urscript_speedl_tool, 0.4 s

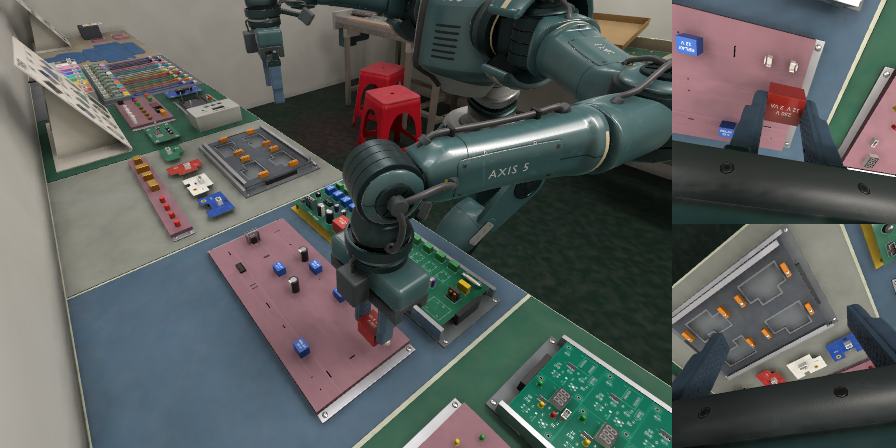R -145 249 781, 0 100 0, 29 0 -96, 110. L 33 380 267, -1 100 -1, 59 0 -80, 31. Base. Camera 454, -2 63 77, 100 4 0

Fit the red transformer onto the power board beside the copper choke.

speedl(in_tool([0.000, 0.000, 0.000, 0.00, 0.00, 0.00]), a=5) # right
rq_move(0) # right
speedl(in_tool([0.197, 0.019, -0.003, -0.01, -0.02, 0.00]), a=5) # left
rq_move(206) # left
set_base([0.000, 0.000, 0.000])
